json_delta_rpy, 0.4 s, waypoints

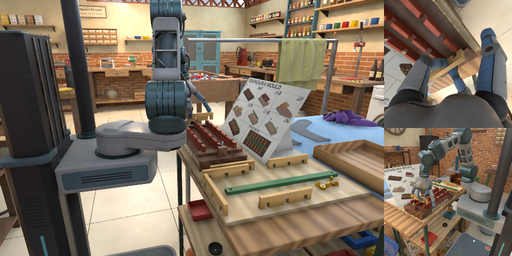R 352 288 908, 18 1 -98, -4 100 0, 5, tips 0 -12 156, 98 0 156, 0 12 157, -97 0 156. Base. Camera 123 -736 1187, 22 92 -31, 97 -23 -1

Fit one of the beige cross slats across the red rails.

{"arm": {"position": {"x": 0.1, "y": -0.9, "z": -22.2}, "rotation": {"roll": -0.1, "pitch": 0.0, "yaw": 0.4}, "grip": 0.00, "thumb": {"thumb_x": 0.0, "thumb_y": 13.8, "thumb_z": -7.7}, "index": {"index_x": -0.4, "index_y": 0.0, "index_z": 0.2}, "middle": {"middle_x": 0.0, "middle_y": -20.8, "middle_z": -13.5}, "ring": {"ring_x": 0.4, "ring_y": 0.0, "ring_z": 0.2}}}
